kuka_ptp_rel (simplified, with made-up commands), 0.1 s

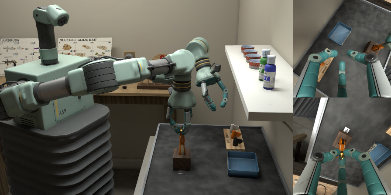R joints 109 -7 -102 63 -99 104 -167, 521 108 144, 0 0 -100, 93 36 0, 8, tips 0 -13 146, 11 6 146, -9 5 146. L joints 70 53 -40 103 -133 106 -88, 578 277 184, 49 -37 -79, -20 -93 31, 28, tips 0 22 147, 19 -11 147, -19 -11 147. Torso joints 410. Base. Camera 995 -869 667, -50 79 -35, 85 52 -3

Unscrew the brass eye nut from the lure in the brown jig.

R: GRIP(0.0)
R: SET_thumb({thumb_x 0.0, thumb_y -1.8, thumb_z 0.3})
R: SET_index({index_x 2.1, index_y 1.9, index_z 1.9})
R: SET_middle({middle_x -2.1, middle_y 1.9, middle_z 2.0})
L: GRIP(28.6)
